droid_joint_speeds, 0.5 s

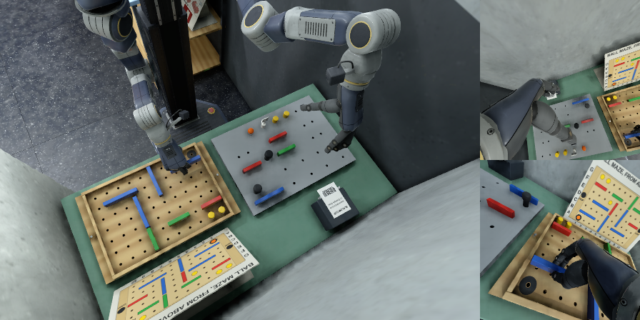R joints 54 -7 -45 116 8 -75 -3, 425 -187 68, 1 19 -98, 100 -6 0, 9, tips 16 34 125, 25 57 126, 7 58 125, -10 43 55, -22 42 51. L joints -16 107 45 26 -44 -105 14, 648 97 464, -30 -29 -91, -93 -13 34, 96, tips 15 12 123, 21 -106 124, 4 -106 125, -13 -107 122, -28 -104 102. Torso joints 621. Base. Camera 808 -269 1035, -29 26 -92, 50 86 8

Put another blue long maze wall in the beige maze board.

[0.00, -0.08, 0.05, -0.09, -0.01, 0.14, -0.08, 1.00, 0.000, 0.000, 0.000, 0.000, 0.000, 0.000, 0.000, 0.000, 0.000, 0.000, 0.000, 0.000, 0.000, 0.000, 0.000, 0.00, 0.00, 0.00, 0.00, 0.00, 0.00, 0.00, 0.00, 0.000, 0.000, 0.000, 0.000, 0.000, 0.000, 0.000, 0.000, 0.000, 0.000, 0.000, 0.000, 0.000, 0.000, 0.000, 0.000, 0.000, 0.000, 0.000]
